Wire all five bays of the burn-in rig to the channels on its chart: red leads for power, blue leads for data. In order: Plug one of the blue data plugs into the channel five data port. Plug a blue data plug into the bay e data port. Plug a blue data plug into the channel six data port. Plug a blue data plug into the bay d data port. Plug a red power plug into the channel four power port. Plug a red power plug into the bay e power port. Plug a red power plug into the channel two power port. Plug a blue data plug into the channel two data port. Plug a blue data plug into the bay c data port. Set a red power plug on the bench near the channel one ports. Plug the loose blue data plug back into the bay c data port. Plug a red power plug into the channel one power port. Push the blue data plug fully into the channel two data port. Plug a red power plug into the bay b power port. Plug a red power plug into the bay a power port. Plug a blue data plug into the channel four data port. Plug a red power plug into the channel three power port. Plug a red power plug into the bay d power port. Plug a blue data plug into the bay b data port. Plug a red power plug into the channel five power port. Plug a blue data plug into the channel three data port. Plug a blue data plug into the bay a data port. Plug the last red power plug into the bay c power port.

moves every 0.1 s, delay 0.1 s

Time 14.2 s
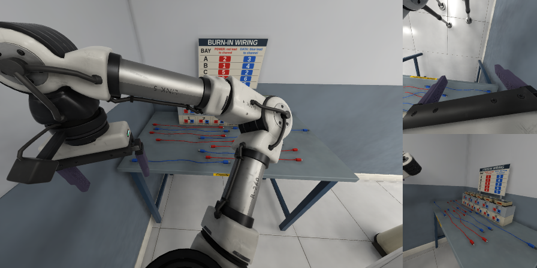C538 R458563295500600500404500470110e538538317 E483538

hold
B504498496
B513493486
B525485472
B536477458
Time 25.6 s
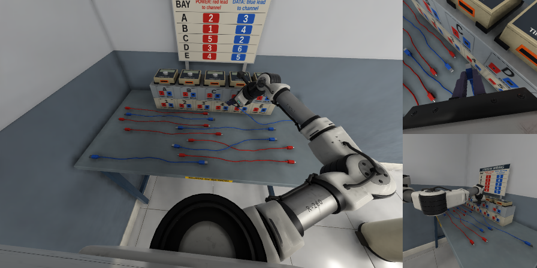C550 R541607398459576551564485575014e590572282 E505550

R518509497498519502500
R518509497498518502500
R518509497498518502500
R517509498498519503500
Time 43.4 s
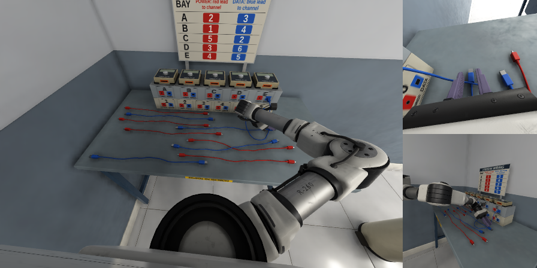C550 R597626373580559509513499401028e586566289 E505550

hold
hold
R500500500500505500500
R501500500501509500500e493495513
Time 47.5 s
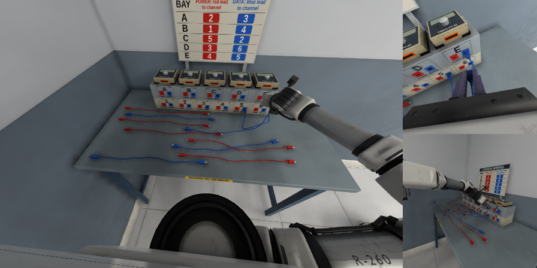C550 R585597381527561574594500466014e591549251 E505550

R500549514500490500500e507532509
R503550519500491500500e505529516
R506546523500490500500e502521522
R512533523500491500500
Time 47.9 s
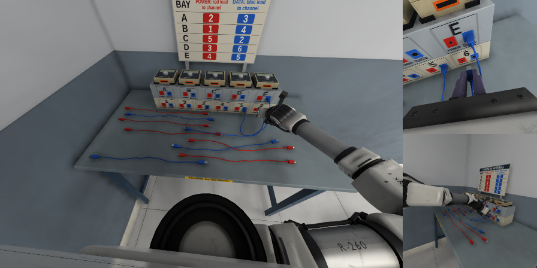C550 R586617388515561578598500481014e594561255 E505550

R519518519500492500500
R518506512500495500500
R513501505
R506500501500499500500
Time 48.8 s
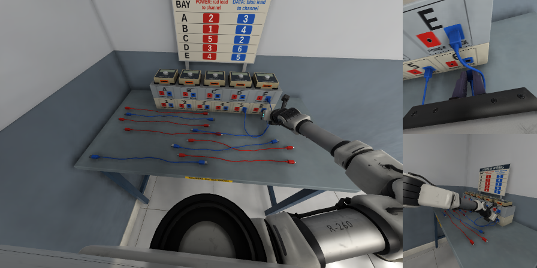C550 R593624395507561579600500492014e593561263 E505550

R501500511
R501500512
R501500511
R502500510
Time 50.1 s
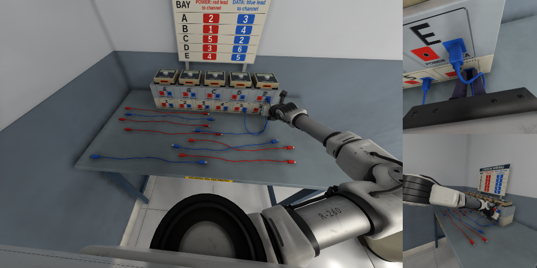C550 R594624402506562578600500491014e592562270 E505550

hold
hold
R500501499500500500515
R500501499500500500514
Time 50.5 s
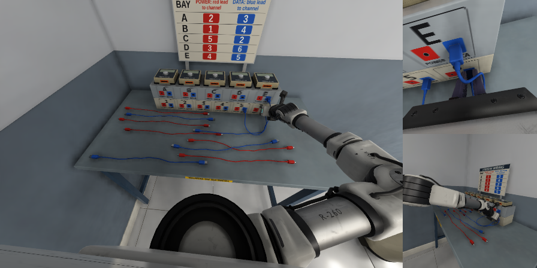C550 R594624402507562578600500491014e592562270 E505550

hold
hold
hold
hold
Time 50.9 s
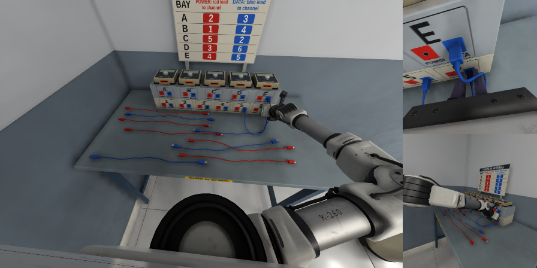C550 R594625402507561579600500491025e592562270 E505550

R500499499
R499494493
R498487485500499500500
R498479474500498500500e500478475
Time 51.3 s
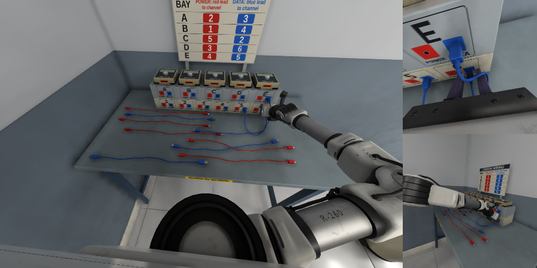C550 R594624401507562578600500491028e592561268 E505550

R497475466500497500500
R496472461499496500500
R493471459499494501500
R483474463498490501500
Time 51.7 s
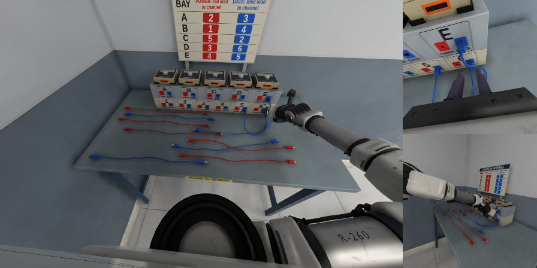C550 R593614388504562578600500495028e592551255 E505550

R472479469498485500500
R462489481497482500500
R458497490497481500500
R456502496497480500500
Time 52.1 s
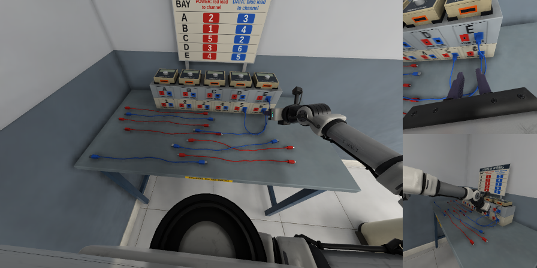C550 R583605375490564576599500513028e592551242 E505550

R456504498498480500500
R456505498498481499500
R456507498497481499500
R457507498497481499500
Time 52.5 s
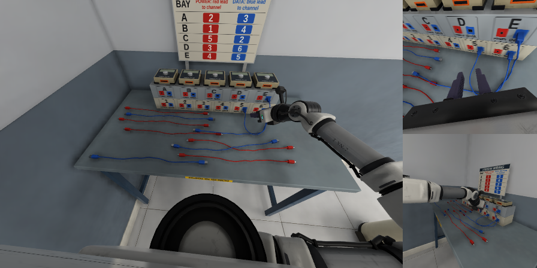C550 R564606374470567568592500540028e594560245 E505550

R456508498498481499500
R456508498498481499500
R457509498498481498500
R457509498498482498500
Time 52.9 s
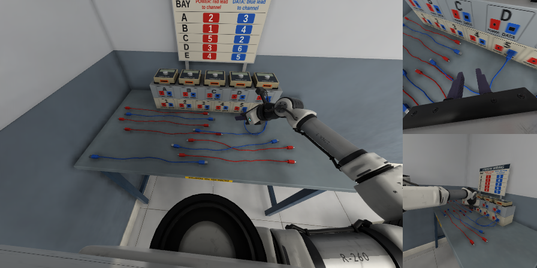C550 R546609373454569555577500564028e595566253 E505550

R457510498498482498500
R456510498498481498500
R457511498498481498500
R457512498498481498500
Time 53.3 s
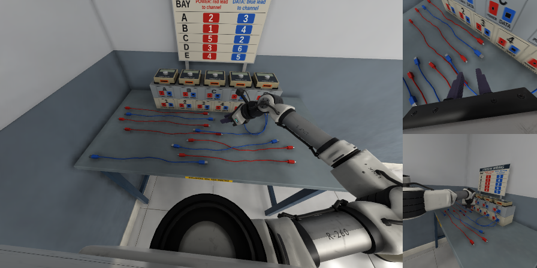C550 R528613372443572539557500582028e594569265 E505550

R457513498499482498500
R457515498499482498500
R459516498499482498500
R465516499499484498500
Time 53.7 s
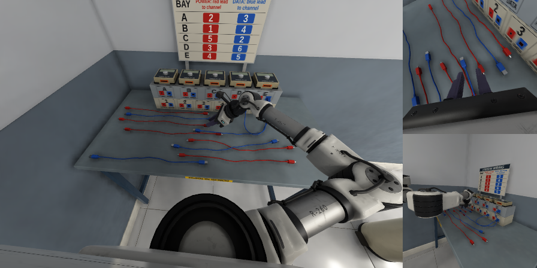C550 R510619371437575522534501594028e590573279 E505550

R474516499500487498500
R484513499500492499500
R493510500500496499500
R498506500500498500500
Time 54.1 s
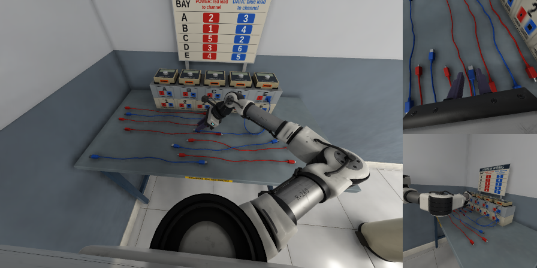C550 R498625371436576509515501599028e586576290 E505550

hold
R500501500
hold
hold
hold
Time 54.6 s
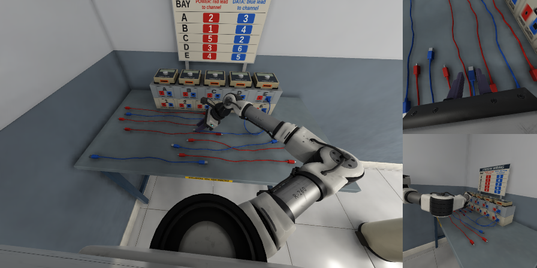C550 R498627371436576508513501599028e585578291 E505550

R500502500500503500500
R501506500500505500500
R501509500
R501510500
R500508500
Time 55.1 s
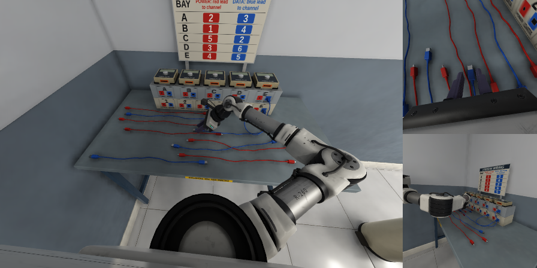C550 R498629371436576511518501598028e586578290 E505550

R500505500
hold
hold
R500500500500501499472
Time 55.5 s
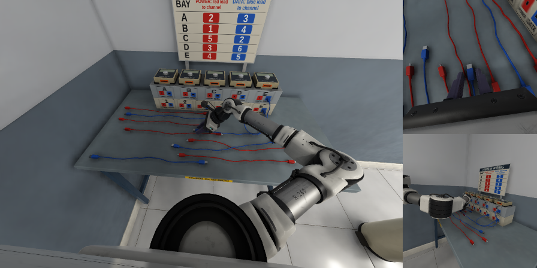C550 R498631371436576511518501598028e586579290 E505550

hold
R500500500500500500500
hold
hold
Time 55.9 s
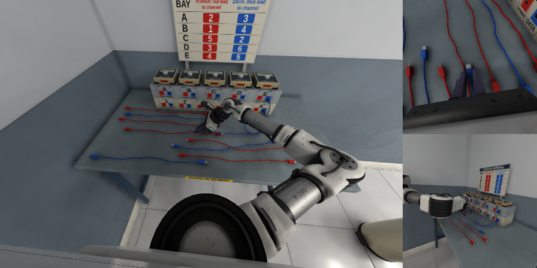C550 R498631371437577511518501598014e586579290 E505550

hold
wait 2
R503491501500502500500
R507482502500504500500
R514476505500509500500
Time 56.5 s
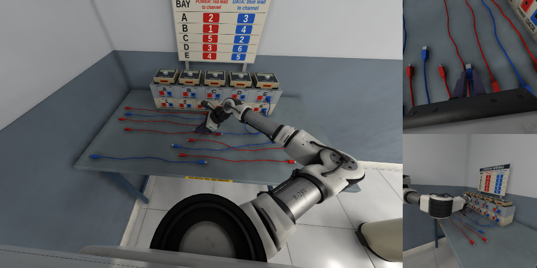C550 R499630371437577511519501598014e586578290 E505550

R520477507500513500500
R525482509500516500500
R526487510500518500500
R526490511500519500500
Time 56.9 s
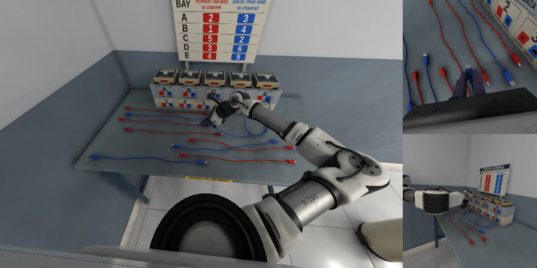C550 R506621373440577522535501594014e589571284 E505550

R527491510500519500500
R527491510501518500500
R527491510501518500500
R527491510500519500500
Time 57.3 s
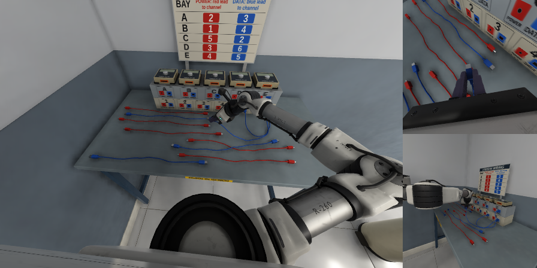C550 R517617378448577537559501581014e591564277 E505550

R526491510500519500500
R526491510500519500500e496471492
R527491510500519499500e495470493
R527490510500519499500
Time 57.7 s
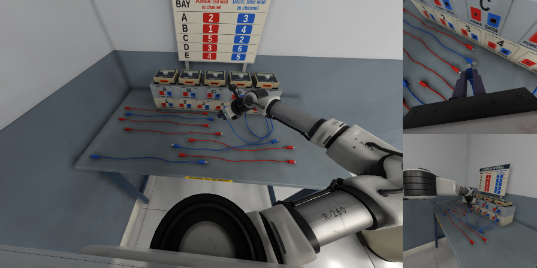C550 R528614382460577550579501562014e590555272 E505550

R527491510500518500500e496483495
R527491510500518500500e498492496
R527491510500519500500e500498497
R526491510500519500500e500499500
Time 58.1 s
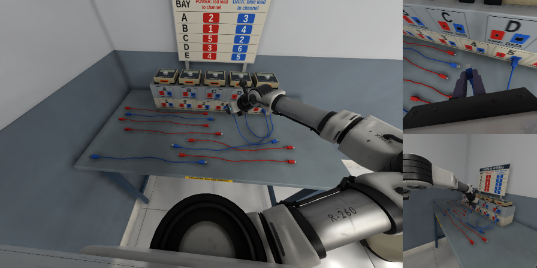C550 R540610386475577559592501538014e589547270 E505550

R526491510500519500500e498495502
R526491511500519499500e498497504
R526491512500518499500e499502507
R522494514500516500500e498502510
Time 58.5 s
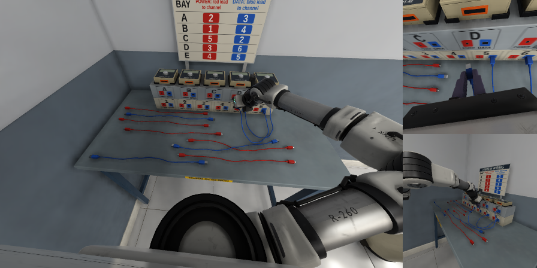C550 R551606390492577563599500512014e588546271 E505550

R518497515500513500500
R510499513500508499500
R505500509500505499500
R502500505
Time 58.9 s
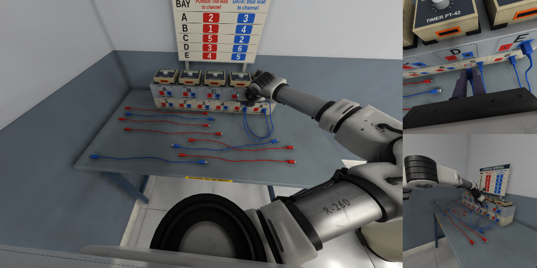C550 R558604396504577563600500493014e587546275 E505550

R501500503
R500500501
hold
hold
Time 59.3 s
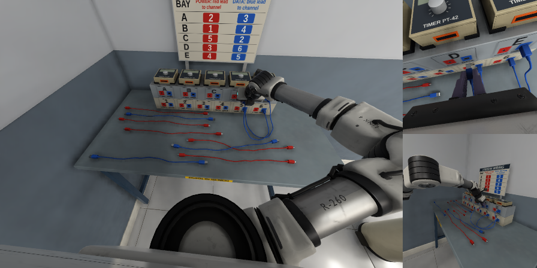C550 R559604398506577563600500491014e586546277 E505550

hold
R500500502504500500500
R499501505507500500500
R499501506
R500500507502500500500
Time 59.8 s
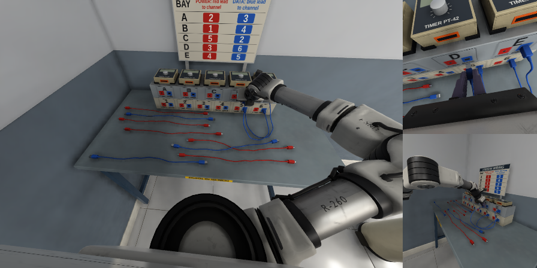C550 R559605399506574567600500491014e587547276 E505550

R501500508
R501500508
R500500508
R500500507
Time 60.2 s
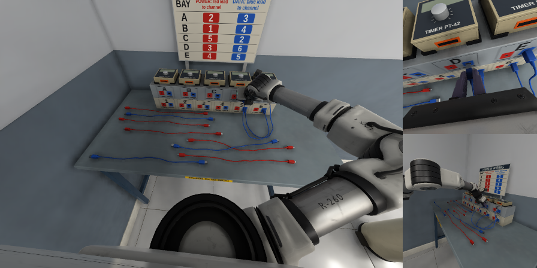C550 R559605402506573568600500491014e587548278 E505550

hold
R500500503
hold
hold
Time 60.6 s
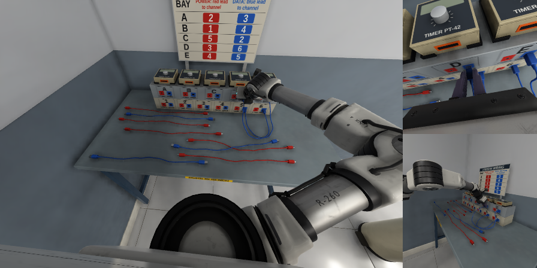C550 R559605403506573568600500491014e586549280 E505550

hold
R500500503
R500500504
R500500505
hold
R500500505
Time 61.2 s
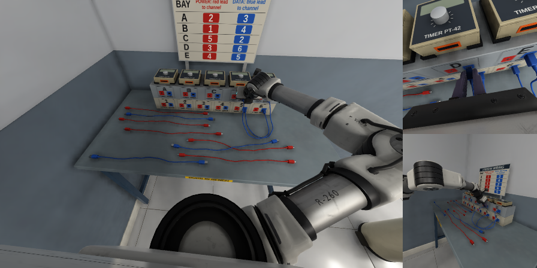C550 R559605404506574567600500491014e586549281 E505550

R500500505
R500500505
R500500505
hold
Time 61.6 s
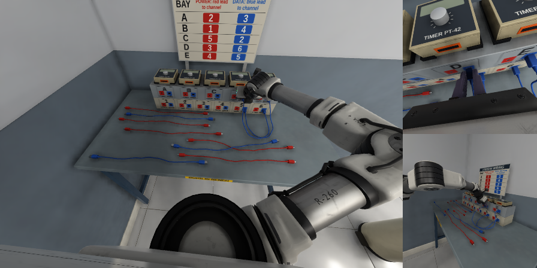C550 R559605404506574567600500491014e586549281 E505550

hold
hold
R500500505
R500500506
hold
